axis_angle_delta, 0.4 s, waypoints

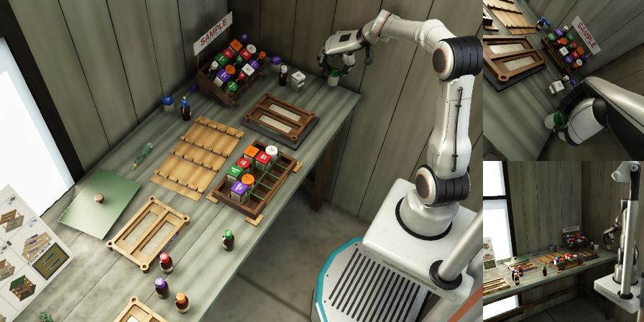R 565 -382 113, 4 -19 -98, 98 18 0, 32, tips 21 39 176, 33 93 178, 9 93 178, -14 60 80, -31 60 72. Base. Camera 104 950 1288, 35 -52 -78, -84 -55 -1

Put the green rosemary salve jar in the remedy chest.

position: -0.2 3.8 4.6; rotation: 0.01 -0.01 1.00 4.7; gripper: 1.7; thumb: 0.0 1.7 -0.4; index: -0.1 -0.7 -0.2; middle: 0.0 -0.9 -0.3; ring: -0.1 0.0 0.0; little: 0.0 0.0 0.0
base: 0.0 0.0 0.0
